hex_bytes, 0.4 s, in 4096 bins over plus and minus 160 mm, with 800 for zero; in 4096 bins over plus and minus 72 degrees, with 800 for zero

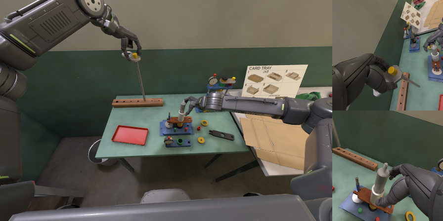R 109 478 410, -43 90 1, -4 -3 100, 63, tips 13 1 105, 20 77 105, 5 77 105, -8 34 56, -18 33 50. L -141 218 485, 0 100 -1, -68 0 -73, 35, tips 14 -14 104, 21 -61 105, 6 -62 105, -8 -36 47, -18 -35 43. Base. Head -3 50. Camera 688, 0 77 64, 100 0 0

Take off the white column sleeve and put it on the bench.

80A7F093080980080468E8018448008007A88007FF7AE800800800800800800800800800800800800800C12800800800800800800800800800800800800800800800800800800800800
